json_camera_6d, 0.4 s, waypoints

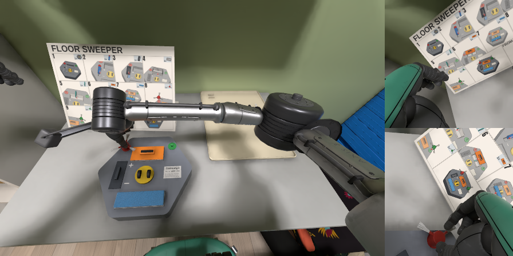R -214 38 441, -2 65 76, -55 -64 54, 10, tips 15 29 124, 16 65 126, 6 43 74, -10 40 66, -21 39 59. L -356 -55 254, -2 66 75, 13 75 -65, 96, tips 15 12 123, 21 -106 124, 4 -106 125, -13 -107 122, -28 -104 102. Base. Head -7 37. Camera 447, 2 -66 -75
{"right": {"position": [-0.214, 0.038, 0.441], "rotation": [-0.836, 0.401, -0.374, -0.547, -0.642, 0.537], "gripper": 0.010, "thumb": [0.015, 0.029, 0.124], "index": [0.016, 0.065, 0.126], "middle": [0.006, 0.043, 0.074], "ring": [-0.010, 0.040, 0.066], "little": [-0.021, 0.039, 0.059]}, "left": {"position": [-0.356, -0.055, 0.254], "rotation": [0.992, -0.080, 0.100, 0.126, 0.747, -0.652], "gripper": 0.096, "thumb": [0.015, 0.012, 0.123], "index": [0.021, -0.106, 0.124], "middle": [0.004, -0.106, 0.125], "ring": [-0.013, -0.107, 0.122], "little": [-0.028, -0.104, 0.102]}, "base": [0.000, 0.000, 0.000], "head": [-0.120, 0.652]}

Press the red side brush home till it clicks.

{"right": {"position": [-0.214, 0.039, 0.442], "rotation": [-0.836, 0.404, -0.371, -0.548, -0.641, 0.538], "gripper": 0.000, "thumb": [0.015, 0.037, 0.125], "index": [0.017, 0.055, 0.126], "middle": [0.006, 0.044, 0.073], "ring": [-0.010, 0.040, 0.065], "little": [-0.021, 0.039, 0.059]}, "left": {"position": [-0.356, -0.056, 0.254], "rotation": [0.992, -0.080, 0.100, 0.126, 0.747, -0.652], "gripper": 0.096, "thumb": [0.015, 0.012, 0.123], "index": [0.021, -0.106, 0.124], "middle": [0.004, -0.106, 0.125], "ring": [-0.013, -0.107, 0.122], "little": [-0.028, -0.104, 0.102]}, "base": [0.000, 0.000, 0.000], "head": [-0.120, 0.652]}
